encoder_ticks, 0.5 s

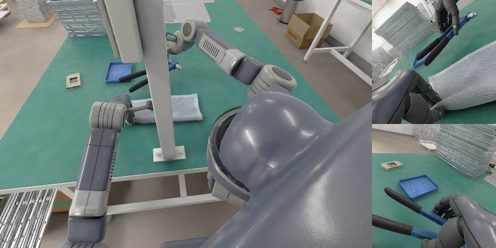R joints 74 78 -74 62 92 -56 0, 581 -508 73, 17 31 -94, 97 -24 9, 51, tips 16 14 124, 21 80 125, 4 79 125, -13 79 121, -28 85 110. L joints -46 52 -11 59 -6 -61 22, 511 -293 20, 16 -19 -97, -80 56 -24, 4, tips 17 -26 125, 21 -45 124, 4 -45 124, -13 -47 122, -28 -49 109. Torso joints 399. Camera 81 -65 506, 40 -51 -76, -79 -62 0
2892,2941,1207,2755,3098,1409,2045,51,16,14,124,21,80,125,4,79,125,-13,79,121,-28,85,110,1529,2645,1927,2716,1984,1352,2303,4,17,-26,125,21,-45,124,4,-45,124,-13,-47,122,-28,-49,109,399

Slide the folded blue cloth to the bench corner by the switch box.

2896,2941,1208,2758,3098,1407,2045,37,18,45,116,20,63,122,4,70,123,-12,74,121,-28,85,110,1631,2650,1952,2722,2115,1342,2109,0,15,-33,123,21,-42,123,4,-45,124,-13,-47,122,-28,-49,109,399
